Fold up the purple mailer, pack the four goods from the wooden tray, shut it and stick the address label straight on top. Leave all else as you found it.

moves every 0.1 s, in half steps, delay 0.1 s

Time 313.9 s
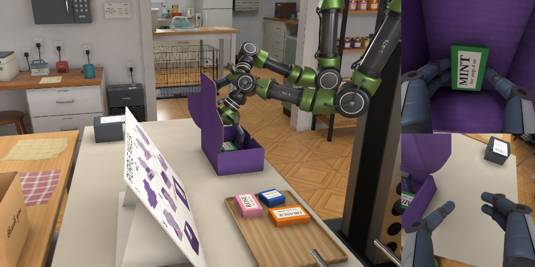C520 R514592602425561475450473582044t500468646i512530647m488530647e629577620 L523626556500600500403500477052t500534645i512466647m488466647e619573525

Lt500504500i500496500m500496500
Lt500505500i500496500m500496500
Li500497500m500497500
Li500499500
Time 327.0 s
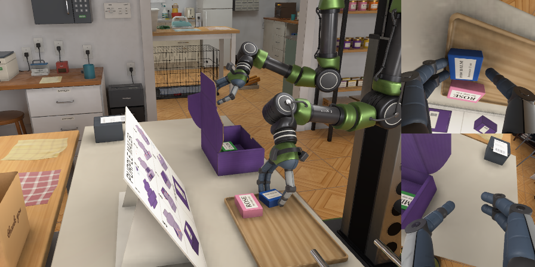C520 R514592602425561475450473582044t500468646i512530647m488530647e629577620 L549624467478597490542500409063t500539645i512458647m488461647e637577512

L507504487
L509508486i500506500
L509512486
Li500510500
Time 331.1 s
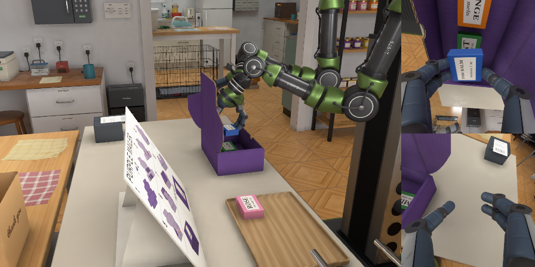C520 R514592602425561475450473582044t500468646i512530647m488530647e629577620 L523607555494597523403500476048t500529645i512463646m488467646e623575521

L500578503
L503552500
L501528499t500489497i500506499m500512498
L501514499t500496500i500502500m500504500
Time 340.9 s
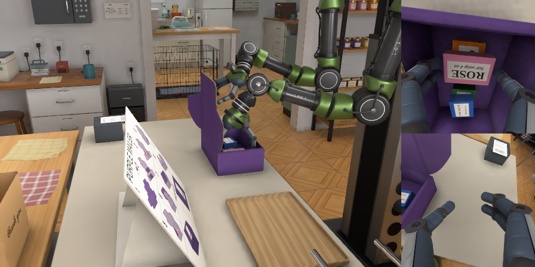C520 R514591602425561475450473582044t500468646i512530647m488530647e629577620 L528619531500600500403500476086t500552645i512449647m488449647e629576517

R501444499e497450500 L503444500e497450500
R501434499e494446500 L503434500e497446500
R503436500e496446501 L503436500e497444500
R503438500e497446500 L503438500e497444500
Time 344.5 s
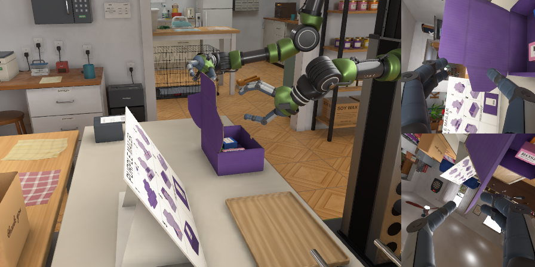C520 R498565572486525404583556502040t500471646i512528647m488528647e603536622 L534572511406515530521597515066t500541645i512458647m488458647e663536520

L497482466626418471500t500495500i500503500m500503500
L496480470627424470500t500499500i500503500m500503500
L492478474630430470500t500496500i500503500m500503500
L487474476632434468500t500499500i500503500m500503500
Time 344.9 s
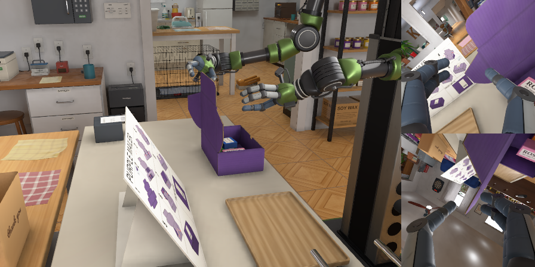C520 R498565572485524404584555501040t500471646i512528647m488528647e603536622 L533569505403523496510557581060t500538645i512461647m488461647e666535522

L482474473636440467500t500496500
L478474472639446467500t500499500i500503500m500503500
L473474470642450467500t500496500i500503500m500503500
L472474469642456467500t500499500i500503500
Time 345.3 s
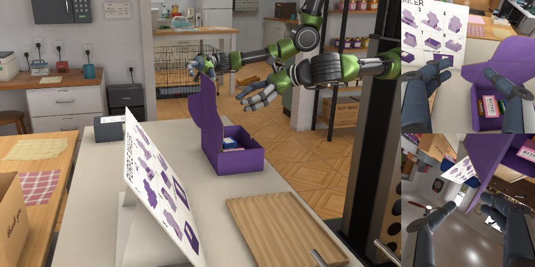C520 R498565572485524404584555501040t500471646i512528647m488528647e603536622 L530566500413548491481485597055t500535645i512464647m488464647e663536521

L472476472643462466500t500496500i500503500m500503500
L473480476644470467500t500499500
L472488489646480463500t500496500i500503500m500503500
L472498503646488460500t500499500i500501500m500501500
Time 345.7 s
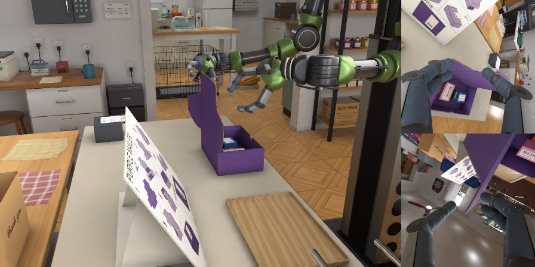C520 R498565572485524404584555501040t500471646i512528647m488528647e603536622 L525563496423561520455427551049t500533645i512467647m488467647e653537518

L470504513645496458500t500496499i500503499m500503499
L469508520642500458500t500498500i500504500m500504500
L457512531626506460500t500497500i500503500m500503500
L449516539602510464500t500499500i500502500
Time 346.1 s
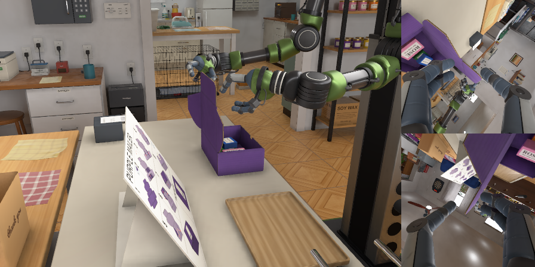C520 R498565572485524404584555501040t500471646i512528647m488528647e603536622 L520564499436543563435425485043t500530645i512470646m488470646e641538512

L459512532565510475500t500496500i500503500m500503500
L477506520534506486500t500501500i500501500m500501500
Lt500501500
hold
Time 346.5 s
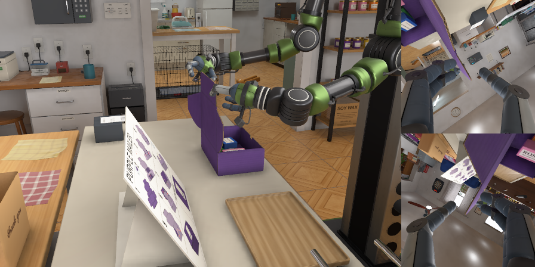C520 R497565572485524404584555501040t500471646i512528647m488528647e603536622 L514565504444525579425444464039t500528645i512472646m488472646e631537506

hold
hold
R501498501
R501500499 L501500504
R507504482 L497504523499500501500
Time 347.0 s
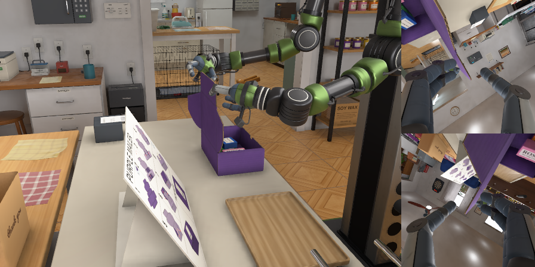C520 R498565572485524404584555501040t500471646i512528647m488528647e603536622 L514565504444524579425445464040t500529645i512472646m488472646e631536506

R514508460501498501500 L494508545
R519512445500498503500 L493512561497500503500
R522512439501498510500 L493512566494502508500
R524508451507492547500 L500508557473508538500
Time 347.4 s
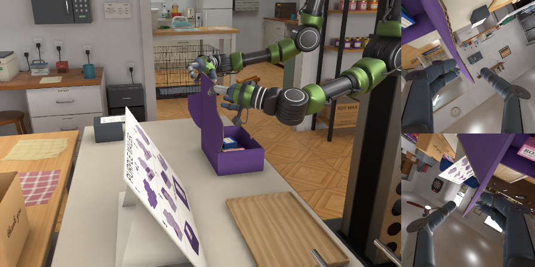C520 R499566567486525404583555502040t500471646i512528647m488528647e604536621 L513567510444524579425444464040t500529645i512472646m488472646e632537508

R528504466515484586500t500502500i500498500m500498500 L510504544447516572500t500498500i500502500m500502500
R531502480522482622500t500504499i500497499 L517504531424518597500t500497500
R534506489527482642500t500502500i500498500 L522504526412518613500t500499500i500501500m500501500
R533510493530484647500 L525510523403516615500t500496499i500503499m500503499
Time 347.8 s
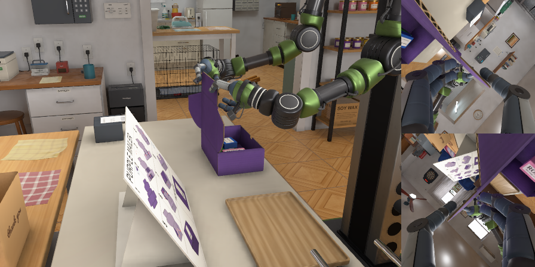C520 R503568560483526405556582512038t500472646i512527647m488527647e603536620 L513568518442526577445418486038t500528645i512473646m488473646e630536508

R533514493536484647500t500499500i500501500m500501500 L527514521402516614500t500493498i500506499m500505499
R530520493542486642500t500499500m500501500 L525520520398514607500t500494499i500505499m500504499
R527524493549488635500t500497500i500502500m500502500 L521526519395514598500t500501500i500501500m500499500
R521528493552490623500t500496500i500503500m500503500 L517530517396510586500t500506501i500496500m500494501
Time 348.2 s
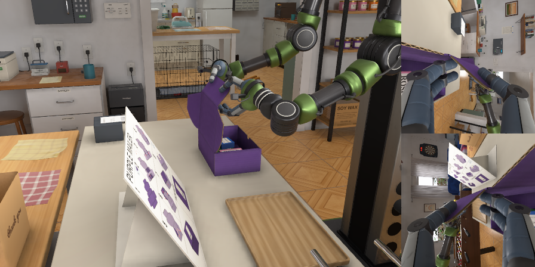C520 R508571559469526408478592533038t500472646i512528647m488527647e600536620 L517571521431526568504408540031t500524644i512475646m488477646e627536507

R520530494554492609500t500496500 L514532514401508573500t500505501i500496501m500495501
R513532496552496592500t500495500i500505500m500504500 L511532511411504560500t500508501i500492501m500493501
R508534500549498578500t500496500i500506500 L507534507421502548500i500493501
R501532501542498562500t500496500m500502500 L503532500432502536500t500506500i500493500
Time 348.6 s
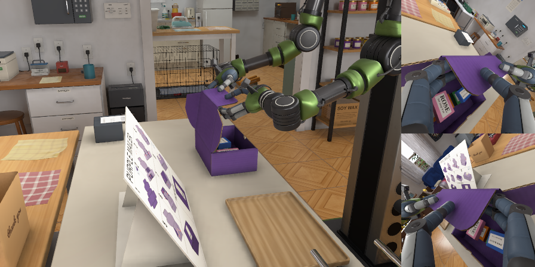C520 R511576558455528415429547553045t500468646i512530646m488530647e603536620 L519576523421528555539453579041t500530645i512472646m488472646e631537508

R499528504536498548500t500501500i500501500m500498500 L499528496445502527500t500500501i500498500m500501500
R496520504525498531500t500506499i500496500m500495499 L499520496462502515500t500495499i500504499m500504499
Rt500517496i500487498m500488498 Lt500486497i500510498m500510498
R501502501507500507500t500525492i500481495m500482495 Lt500478493i500516496m500515496
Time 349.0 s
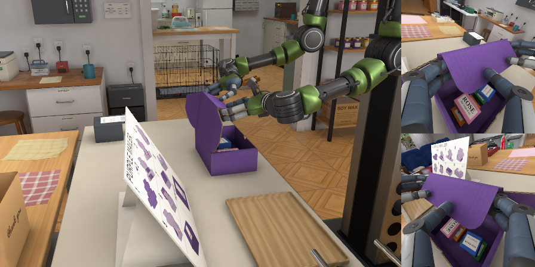C520 R511581558447530421420512558048t500466646i512532646m488530646e607537620 L519581523417530546545489589048t500535646i512469646m488470647e634537510

Rt500523492i500482495 Lt500478493i500517496m500514496
R507494504t500511496i500489497m500495498 L507494499t500489497i500510498m500506499
R513492510t500491503i500503501m500511503 L516490496t500508502i500496501m500490502
R510492538t500477506i500512502m500523505 L526492469t500520505i500486502m500479504
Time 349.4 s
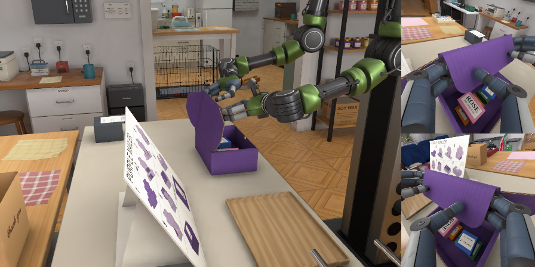C520 R510581559446531421419508558017t500485640i512524645m488514642e608537620 L519581523417531545545492589020t500517641i512477645m488484643e635537510

R502496571t500475506i500515502m500522504 L536496437t500522505i500483502m500479503
R495500598t500478503i500515501 L542500411t500520503i500484501
R492502609t500491501i500504500m500502500 L542504400t500506501i500496500m500498500
R478506603499500493500t500494500i500501500m500501500 L528506397506500494500t500504500m500499500
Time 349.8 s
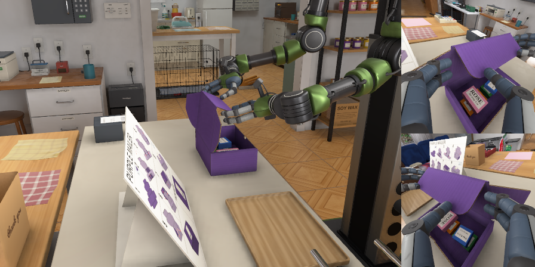C520 R511580568446531421419508558058t500461646i512537647m488536647e609537621 L524580515417531545545492589058t500539646i512463647m488464647e636537510

R460510593497498480500t500500499i500498500m500497500 L508510400511502486500t500499500m500503500
R433518575493496465500t500504500i500495500m500497500 L475516404521502470500t500496499i500505500m500503500
R411522557492494449500 L447522409530504459500
R421518536493496453500t500505500 L445518430527504462500t500495500
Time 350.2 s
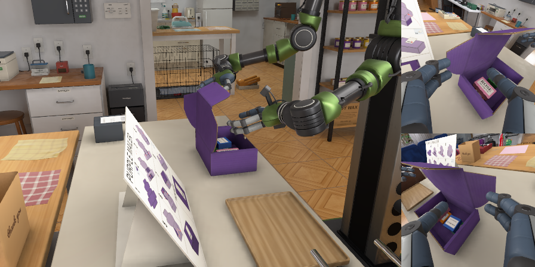C520 R505582583450534420420516557062t500457645i512537647m488535647e599535625 L526582498419534548545484588060t500541646i512463647m488465647e629536503

R449508519t500505500 L463510457t500499500i500501500
Rt500501500 L487502484509502489500t500494499i500505499m500505499
R501496504499500496500t500505499i500495499m500496499 Lt500499500i500501500m500501500
R506494503t500501500i500499500m500499500 L506494500t500495499i500504499m500503499
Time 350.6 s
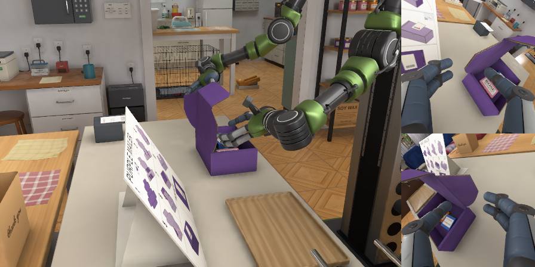C520 R495585588459541418424534555053t500463646i512534647m488533647e581529629 L518586489426541554543466584052t500536645i512466647m488467647e615530491

R504496501500500500500t500506499i500496499m500497499 Lt500500501i500498500m500498500
R500500500t500501500i500502500m500502500
R494502497503496506500
R482504493514482528500 Lt500501500
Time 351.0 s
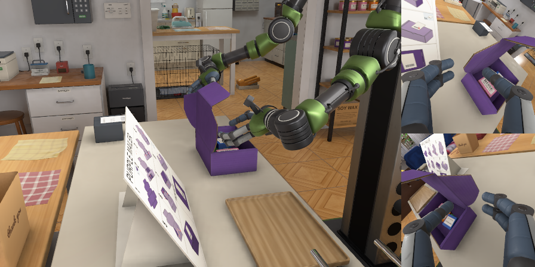C520 R496585588459540418424534555047t500467645i512531646m488531646e580529629 L519585489426541554543466584049t500534646i512468646m488468646e614530491

R470506490527466552500
R462506487536454571500
R459508484539448577500
R458508480539448577500
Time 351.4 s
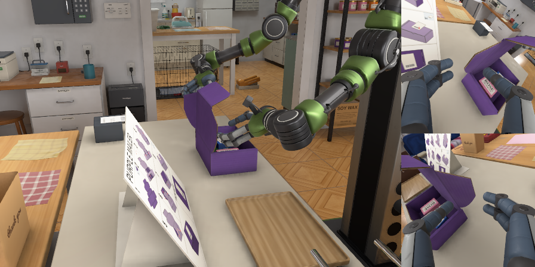C520 R491586587462541417411509546050t500466645i512533646m488533646e573525629 L519585489426541554543466584051t500534646i512467646m488467646e615530491

R463508469538452570500 L497500503
R481508446527466550500 L472504514499500504500
R503506426515480527500 L449508528499500507500
R526504418 L443508545497500508500
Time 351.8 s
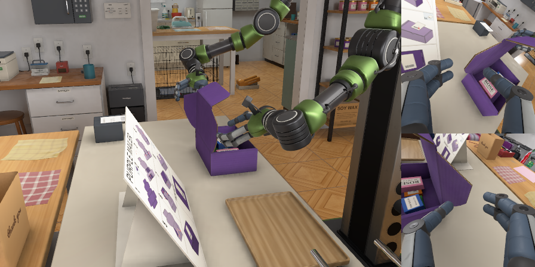C520 R485588582467544416408466518050t500466645i512533646m488533646e565520626 L518585490426540554543466584051t500535646i512467646m488467646e613529491

R540502427500502497500 L453508555
R537502455486522472500 L473506555
R527500485471542445500 L486502551
R518502504461556426500 L494500545
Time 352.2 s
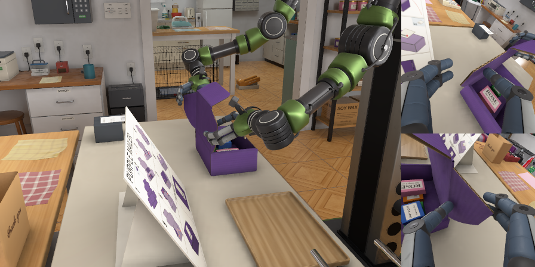C520 R489589570468544416408466518050t500466645i512533646m488533646e571524621 L509587497425538554544469584051t500535646i512467646m488467646e607527491

R515502513457560419500t500499500i500501500m500501500 L496502538501498499500t500501500m500498500
R514502514457560425500 L500506525511488492500
R515502513459556430500t500498500i500502500m500502500 L507508513521478485500t500502500i500498500
R518500510459554436500 L513510504528468478500t500501500
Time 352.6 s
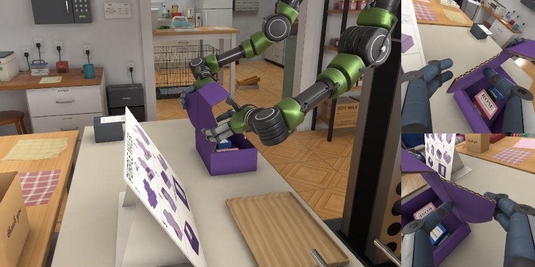C520 R491589571459542419414513550051t500466645i512534646m488534646e575527623 L508588504424539553542467584052t500535646i512467646m488466646e609529495

R518500507464556440500t500497500i500502500m500503500 L516510504531462475500t500502500i500497500m500498500
R524502504472566446500 L520510509530446470500
R530502499482574450500t500500501i500500501m500501500 L524506516528432466500t500500499i500500501m500499501
R534498492488578453500m500499500 L525500523529424463500t500499500
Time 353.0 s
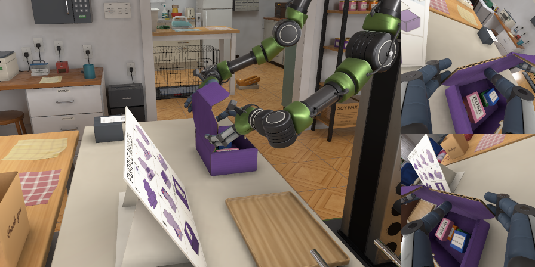C520 R493590572448543426445550567056t500463645i512535646m488537647e588532623 L509590504420542543518449584055t500537646i512464646m488465646e618533500

R534494486489578455500t500505500i500497500m500496500 L527496527530422465500t500499500i500500501
R531498483480578455500t500513497i500490498m500489499 L522498528538424468500t500491499i500507499m500508499
R527502485475572457500t500520494i500484496m500483497 L520502526543430472500t500483496i500513497m500516497
R518506490479550470500t500521494i500483496m500480496 L513504518534450483500t500476493i500520495m500522495
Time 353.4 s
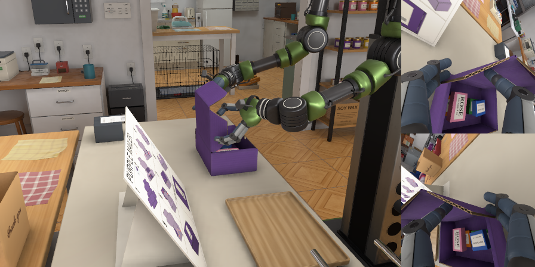C520 R498590571434554448493564577050t500467645i512533646m488536647e613537621 L513590508418554516472437572054t500535645i512465647m488462647e638538512

R514504494490524484500t500516495i500486497m500482496 L508504511517474492500t500479493i500518495m500522495
R514504497508500500500t500510498i500493500m500486498 L510504510493500496500t500484495i500512497m500518496
R518506499524482510500t500512497i500495500m500486497 L515506510475518497500t500485496i500507499m500518496
R521506496532472516500t500515496i500495499m500484496 L518506513465528498500t500484496i500505500m500519496
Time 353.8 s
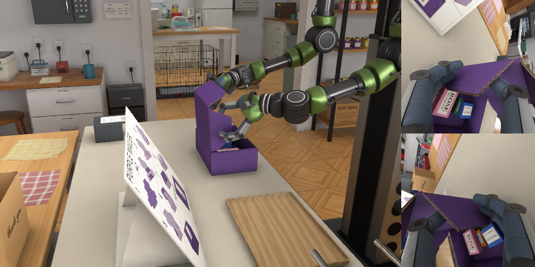C520 R500591569432559458515569571025t500479642i512516643m488527646e620538621 L514591510420559507455432557025t500521642i512485642m488472646e645538514

R524506493537468517500i500495499m500485496 L520506514462532498500t500486496i500505500m500519495
R523504492532470516500i500495498m500485495 L515504516465530498500t500487496i500506499m500520495
R517502492528474514500t500512496i500492498m500481494 L511502514469526500500t500489496i500507498m500520494
R514500492525476511500m500482495 L508500514472524500500t500490497i500506499m500519494
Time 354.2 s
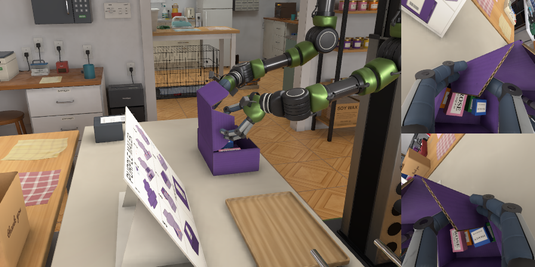C520 R504592568433561458497554584009t500489640i512511642m488521645e620538622 L517593512422562508465446577008t500510640i512491642m488479645e646538514

R513500490524478513500i500494499m500483495 L507500516473522501500t500490497i500505499m500519494
R513500490523478511500t500509497i500495499m500482494 L507500516475522500500i500504500
R513500490521480513500t500509497i500495499 L508500514476520501500t500490496i500506498m500518494
R514500489520482514500i500493498m500485495 L508502517477518503500t500489495i500508497
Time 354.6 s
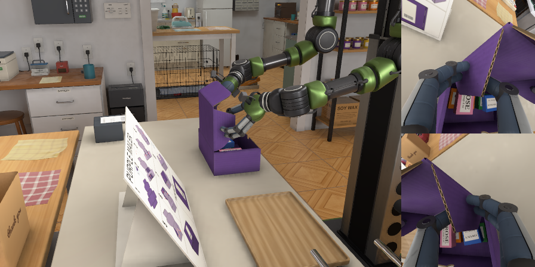C520 R505593567434562459482541590001t500493640i512506641m488515644e620538621 L518593515422563507476460588001t500507641i512494642m488485645e645538514

R516502485518486516500t500510496i500491497 L508502520477514506500t500488495i500510496m500514495
R513502487513490510500t500511495i500489496m500488496 L506502517i500511496
Rt500512494i500488495m500490497 Li500513495m500510496
Ri500487495m500492498 Lt500487493i500514494m500509497
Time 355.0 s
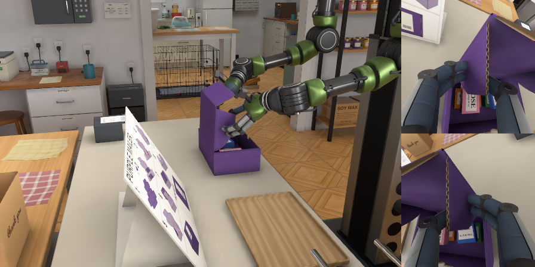C520 R507593566432561460472529592000t500492642i512508643m488510644e621538622 L519593517422562505484471594000t500507642i512492643m488490644e646538514

Ri500486494
L500500506500502500500
hold
hold
R509504494496498510500 L506504506499504510500
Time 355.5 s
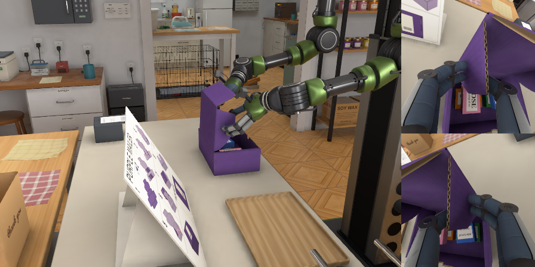C520 R507593566432562460472528592000t500492642i512508643m488510644e621538622 L519593517421562505484473595000t500507642i512491643m488490645e646538514

R516510496493498524500 L513510507496504524500i500515493m500508497
R525516497490498535500t500512494i500485493m500493497 L521518507494504537500
R530522502490498541500 L527522507491504542500
R533528504490496544500 L530528507490504544500
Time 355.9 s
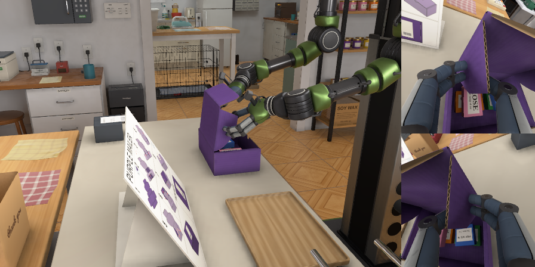C520 R509594566425551458468527591000t500492642i512509643m488510644e623538622 L521594517414551504489474596000t500507642i512491643m488490645e648538515

R531532506493494547500 L530532507487506544500i500517492m500507497
R530536507495494547500 L530534504484506544500
R527536510498494547500i500483492m500494498 L527536502480506542500
R521534510501494544500 L523534500480506539500
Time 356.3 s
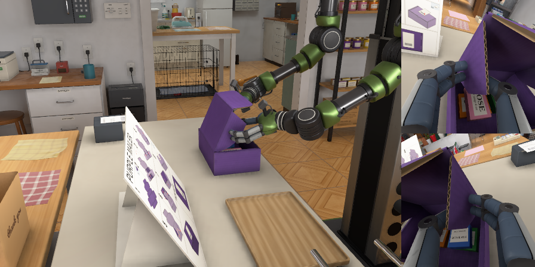C520 R514598567415528455459521589000t500492642i512509643m488509644e624538622 L525599518404529504498480598000t500507642i512491643m488490644e649538515

R515532510504494541500 L518532499479506535500
R514528509505496534500 L514528497480506528500m500506498
R510522507504496527500 L510522499483504523500
R507516504503498517500 L507514499489502514500
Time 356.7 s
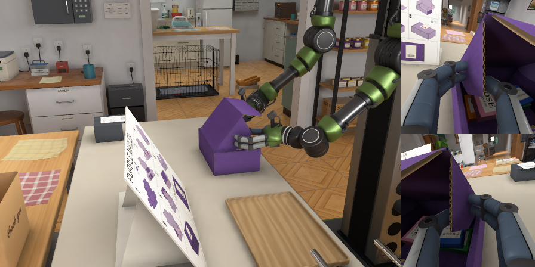C520 R516603569412510453454509588000t500492642i512508642m488510644e618538621 L528603517401510504503491600000t500507642i512492642m488490644e642538513

Rt500513494i500483492m500493498
hold
R501502499501500501500
hold
R501502499i500482491
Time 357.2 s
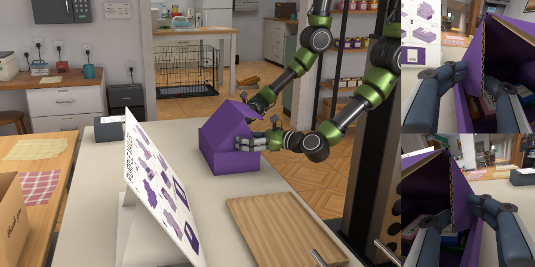C520 R517604569412505452453506588000t500493642i512507643m488510645e614538620 L529604517400505504504495600000t500507642i512492642m488490645e639538512

Lt500492496i500512495m500504499
Lt500498499i500504499m500501500
Lt500501500i500499500m500499500
Lt500502500i500498500m500498500
hold
Lm500499500
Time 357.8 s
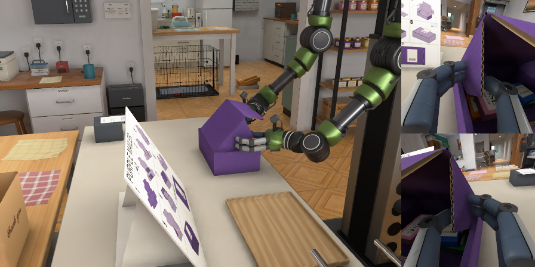C520 R517604569412505453453505588000t500493642i512507643m488510645e614538620 L529604517400506505504495600002t500509642i512490643m488488645e639538512

L503500500t500503500i500498500m500497500
Rt500512494i500482490m500494498 L511500500500500497500i500498500
L527498502501500493500t500502500
L557496509504500482500m500499499
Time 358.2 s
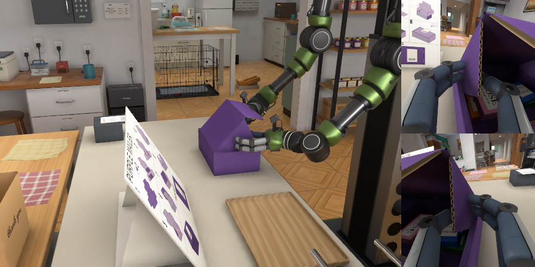C520 R517604569412505453453505588000t500493642i512507642m488510645e614538620 L529604517400506505504495600008t500511642i512487643m488485645e639538512

L586494513506500475500
L602490512506498469500t500501500
L598486499504496470500t500507501i500495501m500495501
Rt500513494i500481489 L564472459499490479500t500510503i500493503m500494502
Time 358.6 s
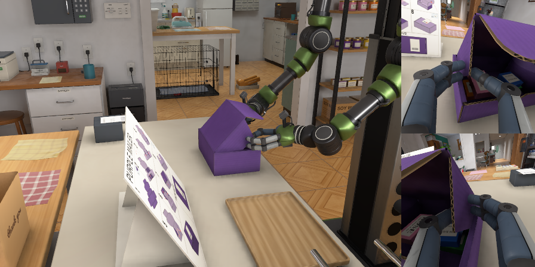C520 R517604569412505452453505588000t500493642i512507642m488510645e614538620 L540604519402518505504492600009t500512642i512487643m488484644e655537517

L526454424486492489500t500511503i500491503m500493502
L496420419465510496500t500511502i500490502m500492501
L482390439443530494500i500493501
L483368466422544487500t500509501i500491501m500492501
